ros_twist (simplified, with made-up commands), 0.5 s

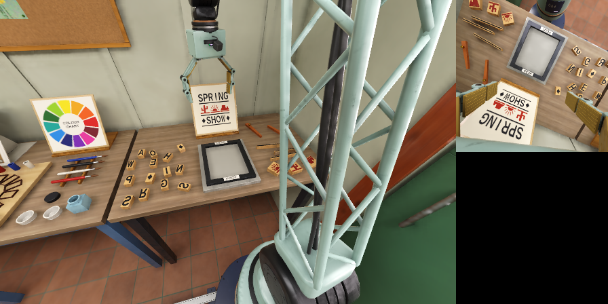R 678 -95 293, 0 0 -100, 0 100 0, 176. Base. Head -29 43. Camera 52 169 584, 64 -36 -68, -49 -87 0

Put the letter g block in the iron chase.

twist: {linear: {x: -0.043, y: 0.098, z: -0.038}, angular: {x: 0.00, y: 0.00, z: 0.39}}
gripper: {position: 0.137}
cmd_vel: {linear: {x: 0.000, y: 0.000}, angular: {z: 0.000}}
head: {pan: 0.00, tilt: 0.00}
